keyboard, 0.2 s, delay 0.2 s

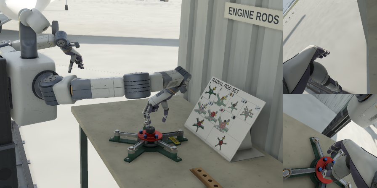R 88 644 1561, 0 100 1, -98 0 -19, 51, tips 15 14 124, 24 79 125, 6 80 125, -10 40 66, -22 39 60. L -372 595 2204, 0 100 0, -52 0 -86, 96, tips 15 12 123, 21 -106 124, 4 -106 125, -13 -107 122, -28 -104 102. Base. Camera 796, 1 32 95, 100 -3 0

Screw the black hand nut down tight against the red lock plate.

R> d4 r4 s7 q8
